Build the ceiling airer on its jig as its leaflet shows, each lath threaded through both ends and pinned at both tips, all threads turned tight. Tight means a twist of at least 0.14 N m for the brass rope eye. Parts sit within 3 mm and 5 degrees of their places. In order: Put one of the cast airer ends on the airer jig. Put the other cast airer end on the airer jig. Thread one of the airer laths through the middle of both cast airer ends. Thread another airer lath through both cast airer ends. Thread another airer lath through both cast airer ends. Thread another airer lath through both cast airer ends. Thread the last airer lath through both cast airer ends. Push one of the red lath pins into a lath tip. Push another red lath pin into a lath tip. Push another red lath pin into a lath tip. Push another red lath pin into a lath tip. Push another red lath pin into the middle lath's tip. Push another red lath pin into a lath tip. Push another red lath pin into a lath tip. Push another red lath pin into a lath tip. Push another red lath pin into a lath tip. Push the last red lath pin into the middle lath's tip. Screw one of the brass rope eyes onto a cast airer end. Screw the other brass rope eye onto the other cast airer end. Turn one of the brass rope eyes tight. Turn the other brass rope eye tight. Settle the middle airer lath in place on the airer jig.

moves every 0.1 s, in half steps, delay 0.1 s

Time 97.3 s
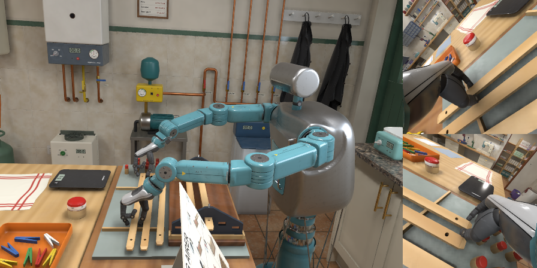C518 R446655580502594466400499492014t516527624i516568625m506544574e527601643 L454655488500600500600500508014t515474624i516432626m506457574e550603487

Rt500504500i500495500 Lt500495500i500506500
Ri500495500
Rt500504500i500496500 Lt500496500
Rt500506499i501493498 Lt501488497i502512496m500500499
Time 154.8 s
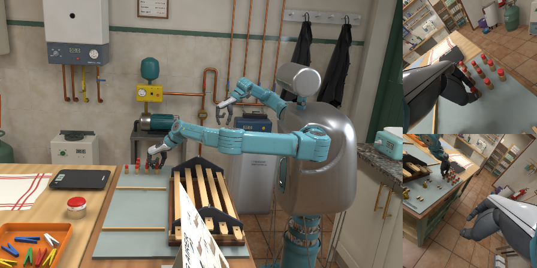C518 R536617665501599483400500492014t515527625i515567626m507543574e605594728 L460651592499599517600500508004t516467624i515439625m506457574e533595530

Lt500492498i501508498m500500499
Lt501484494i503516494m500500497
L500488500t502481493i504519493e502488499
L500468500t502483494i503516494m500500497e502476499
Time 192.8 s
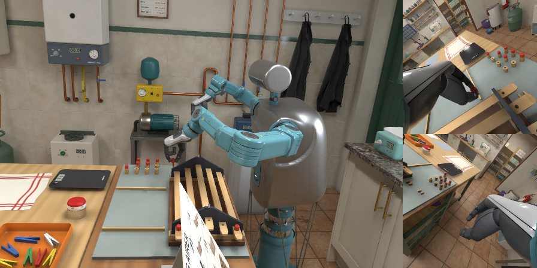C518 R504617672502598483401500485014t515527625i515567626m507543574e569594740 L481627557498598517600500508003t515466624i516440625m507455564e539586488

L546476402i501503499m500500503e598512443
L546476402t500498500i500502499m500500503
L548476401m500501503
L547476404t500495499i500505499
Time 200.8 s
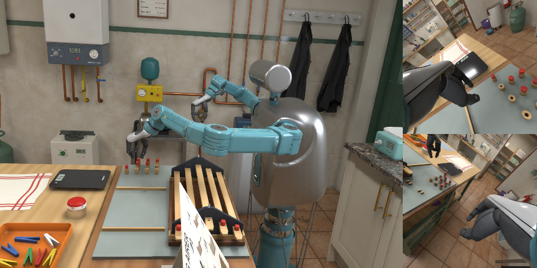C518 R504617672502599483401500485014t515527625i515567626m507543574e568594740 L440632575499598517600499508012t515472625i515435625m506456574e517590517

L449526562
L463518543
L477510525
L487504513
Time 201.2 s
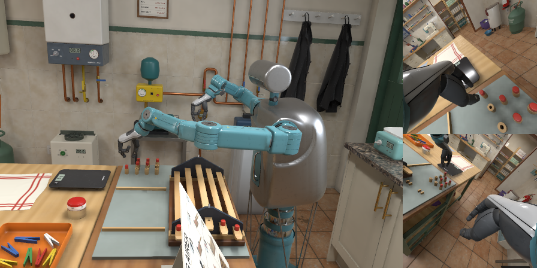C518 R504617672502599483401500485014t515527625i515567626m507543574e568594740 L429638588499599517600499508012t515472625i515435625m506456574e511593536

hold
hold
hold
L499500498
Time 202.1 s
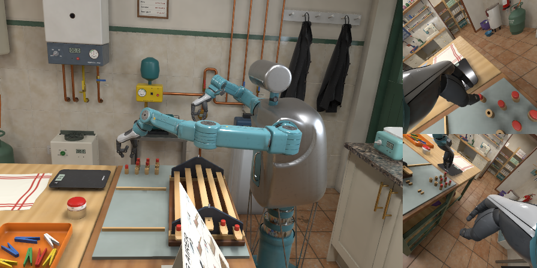C518 R504617672502599483401500485014t515527625i515567626m507543574e568594740 L427639590498598517600500508012t515472625i515435625m506456574e511594539

L496552495
L498550497500502500500
L502538499
L500524500500500500500
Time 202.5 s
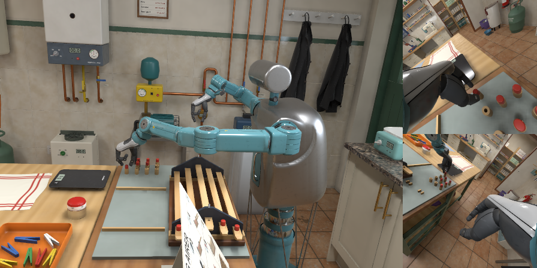C518 R504617672502599483401500485014t515527625i515567626m507543574e568594740 L427649589499599517600500507012t515472625i515435625m506456574e511599539

L500512500
hold
hold
Lt500495499i500502500
Li500504500
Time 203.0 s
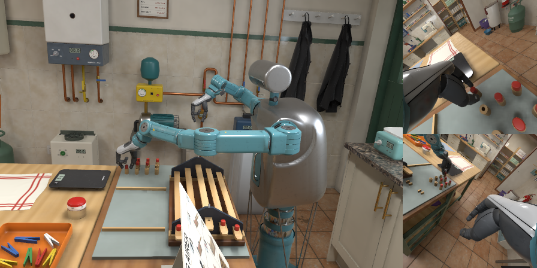C518 R504617672502599483401500485014t515527625i515567626m507543574e568594740 L427651589499599517600500507012t515472625i515435625m506456574e511600539

Lt500495500i500504500
Lt501491498i501508498
Lt500500501i500502500
Lt501496499i501505499
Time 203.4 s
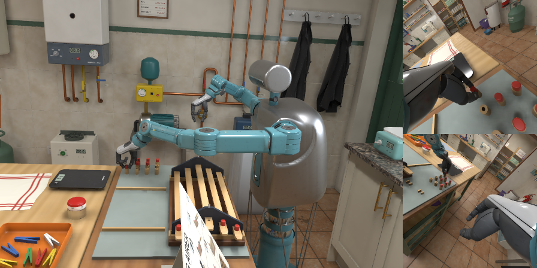C518 R504617672502599483401500485014t515527625i515567626m507543574e568594740 L427651589499599517600500507003t515466624i516440625m506456574e511600539

Lt501491497i502510497m500500497
Lt501488496i502511496
R498500497t500501500i500498500 L500498500t501492497i501507497m500500497
R489504486 L500480500t500493498i500507498m500500497
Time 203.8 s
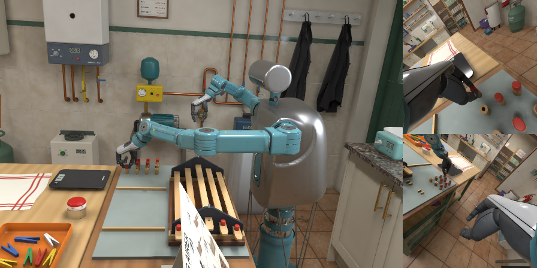C518 R504617672502599483401500485014t515527625i515567626m507543574e568594740 L427651589499599517600500507002t515465624i516441625m506456571e511600539

R474510469 L500458497i500506498m500500497
R457516447500502500500 L509442486t501490497i501510497m500500497e503464475
R444522430 L520436470t501491497i501509497m500500497e508460451
R438526422500502500500 L539446445t501492498i501508498m500500497e517466419
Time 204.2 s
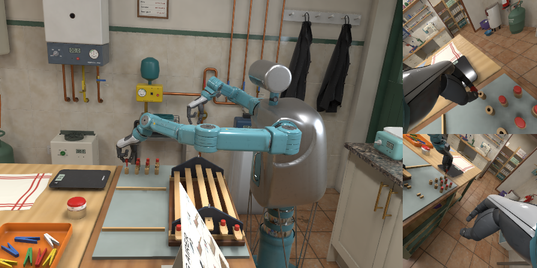C518 R498619664502598483401500485012t515527625i515565626m507543574e559595737 L428642587498599517600500507002t515465624i516441625m506456568e511596537

R434526420500504500500 L553462424t501493498i501507498m500500497e528478395
R435524419 L562470413t501494498m500500497e538484388
R435524419 L565474410t501495499i501505499e544484396
R434526420500502503500 L565474410t501497499i501503499m500500499
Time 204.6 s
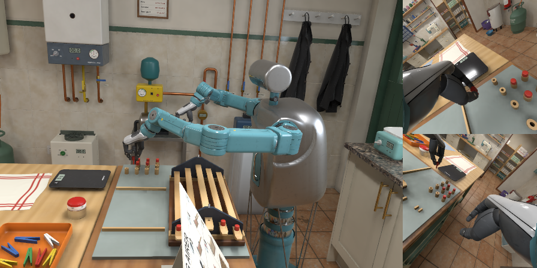C518 R484625647503598483401501487012t515528625i515565626m507543574e538598725 L439633572498598517600501508002t515466624i516441625m506456564e516591517

R434524420500504503500 L565472410i500503499m500500501
R435526419 L562472410t500498499i500502499m500500503
R434526420 L562474410t500498500m500500504
R434526420498504501500 L562474410t500496499i501504499
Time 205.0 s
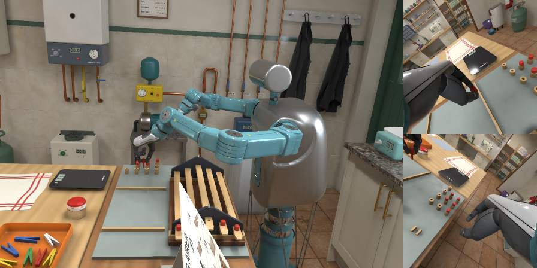C518 R470630630502599483401501489012t515528625i515565626m507543574e523600709 L452628553498598517600501508003t515466624i516440625m506456566e529589497

R434524420 L565472410t500492498i501507498m500500501
R434524420 L562472410m500500498
R435524421500502503500 L562472410t501493498m500500497
R445522434 L562474410t501495499i501506499
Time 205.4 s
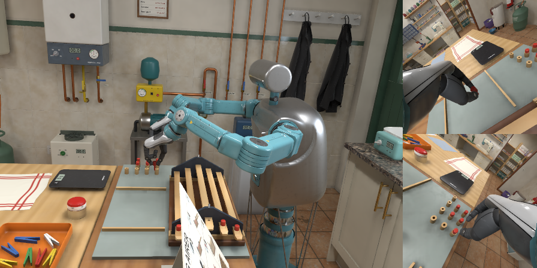C518 R456635613503598483400501490012t515528625i515565626m507543574e514603690 L466622534498598517600501508002t515465624i516441625m507456566e545589483

R458516449500502503500 L563472412i501505499m500500498
R471508469 L563472412t501496499i501504499m500500499
R484504482 L563472412t500497499i500503499m500500501
R491502492 L563472412t500498499i500502499m500500502
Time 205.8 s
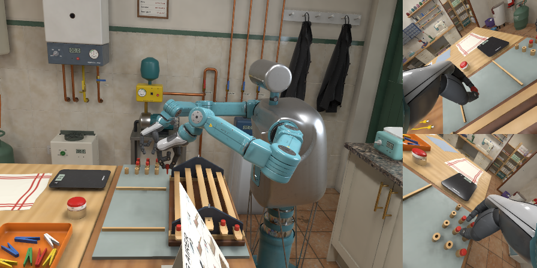C518 R449638603502598483400500492012t515528625i515565626m507543574e511603676 L479616515498598517600501507003t515466624i516441625m507456564e562591474

L563472412t500499500i500501500m500500503
R498500501500502500500 L562472410m500501504
L561472411
R500500500500500500500 L562474413m500500503
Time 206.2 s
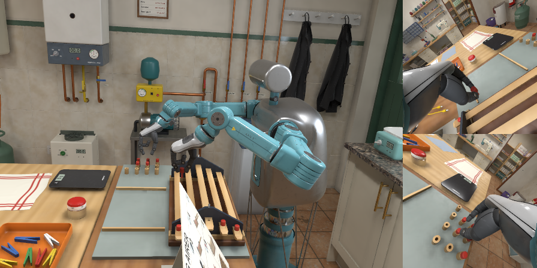C518 R448639602501598483400500492012t515528625i515565626m507543574e510604674 L493610497498598517600500507003t515467624i516440626m507456568e579593470

R500500500 L563480412e552516498
Re500492503 L562494410m500500502e548524501
L560516414
L549548430m500500502
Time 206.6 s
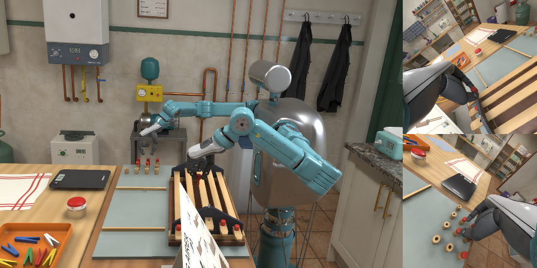C518 R448638602501598483400500492012t515528625i515565626m507543574e510603675 L506607478498598517600500507003t515467624i516440626m507456571e591597470

L538578448t500499500
L520582470
L509572486
L504550495
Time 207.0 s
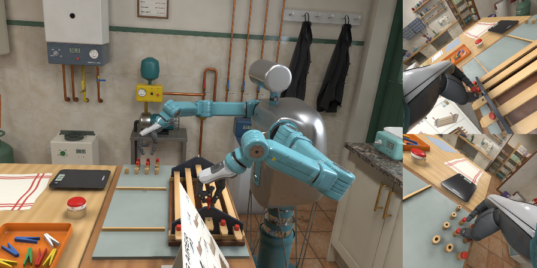C518 R448639602501598483400500492012t515528625i515565626m507543574e510603675 L513622468499598517600500507004t515467625i516440626m507456572e602601472

L502528499
L500512500
hold
hold
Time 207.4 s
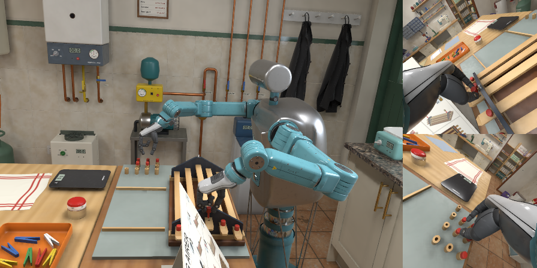C518 R448639602501598483400500492012t515528625i515565626m507543574e510603675 L513628468499598517600500507004t515467625i516440626m507456572e605602472

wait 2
R500520500 Lm500500501
R500540500 Li500501500
R501552502
R500548500
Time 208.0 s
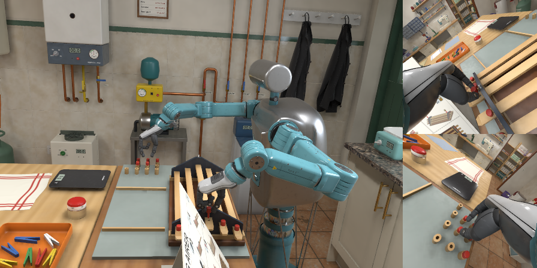C518 R448643602502598483400500492012t515528625i515565626m507543574e511605675 L513628468499599517600500507004t515467625i516440626m507456573e605602472

R500538500
R500524500
R500512500
hold
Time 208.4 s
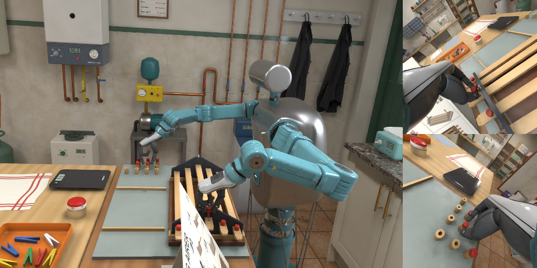C518 R448651602501598483400500492012t515528625i515565626m507543574e511609675 L513628468499599517600500507004t515467625i516440626m507456573e605602472

hold
Rt500504500i500495500
Rt500505499i500494499
Rt501517495i502483494m500500498
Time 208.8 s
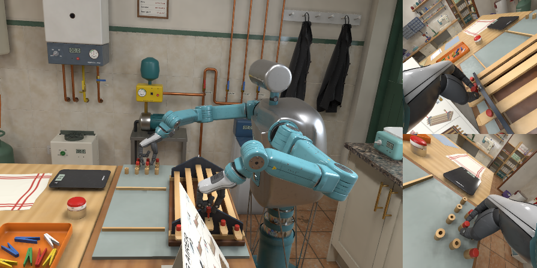C518 R448651602501598483400500492009t515529625i515563626m507543574e511610675 L513628468499599517600500507004t515467625i516440626m507456573e605602472

Rt500503499i500496499m499500500
R500496500t501509497i502491497m500500498 L500502500
R500482500t502516495i503485495m500500497 L503510500
R502464499t502518494i503482493 L506520501
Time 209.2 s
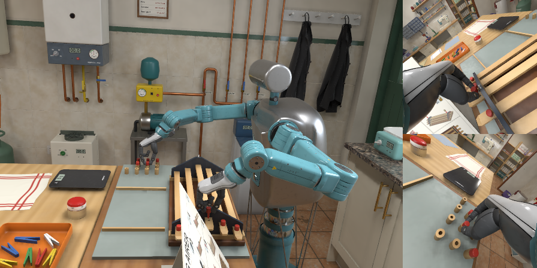C518 R448651602501598483400500492003t515534624i516558625m506543572e511609675 L513628468499599517600500507004t515467625i516440626m507456573e605602472

R510446493t501516495i502484494m500500497 L503526500
R522436483t501513496i501487495m500500497 L500528500
R543446467t501510497i502490497m500500497e496468491 L500524500
R562460453t501508498i501492498m500500497e495474484 L502516499
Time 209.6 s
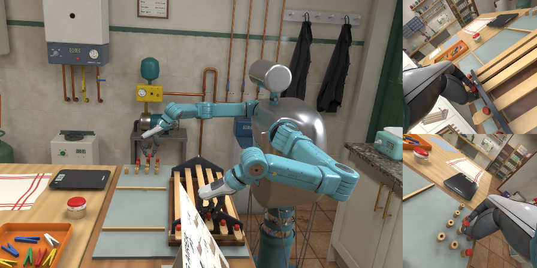C518 R451639600501598482400500492002t515534624i516558625m507544568e511605674 L514633468499599517600500507004t515467625i516440626m507456573e607602473

R575472443t501506498i501494498m500500497e496482475 L500508500
R578474441t501504499i501496498m500500497 L500504500
R580474439t501502499i501497499m500501498
R578476441t501502500i500498500m500501500
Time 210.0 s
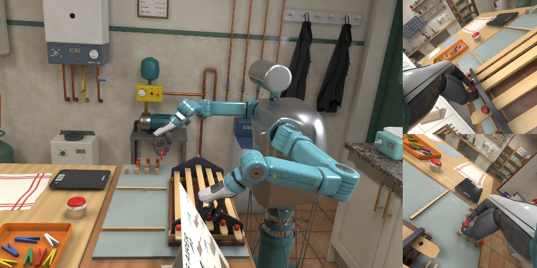C518 R467633588501598482400499492003t515533624i516559625m507544565e510600670 L514635468499599517600500507004t515467625i516440626m507456573e607603473

R572482445t500505499i500495499m500500501 L500500500
R560492454t501507498i501493497
R541512468t501505499i501495498m500500499
R524528482m500501500
